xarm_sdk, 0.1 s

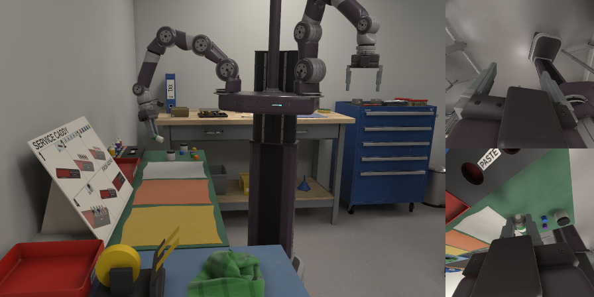R 201 -510 107, 4 30 -95, -99 -8 -7, 26. L 201 403 355, 0 1 -100, -1 -100 -1, 94. Base. Camera 1664 392 431, -91 -34 -22, -35 94 1
right.set_servo_cartesian([200.5, -509.7, 106.9, -175.9, 17.2, -84.0])
right.set_gripper_position(237)
left.set_servo_cartesian([201.2, 402.7, 354.9, -179.5, 0.1, -0.5])
left.set_gripper_position(850)
base.move(0.0, 0.0, 0.0)

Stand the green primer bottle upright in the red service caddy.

right.set_servo_cartesian([208.5, -520.2, 117.2, -176.6, 12.3, -78.5])
right.set_gripper_position(166)
left.set_servo_cartesian([201.1, 402.5, 355.0, -179.6, 0.2, -0.5])
base.move(0.0, -0.1, 0.0)
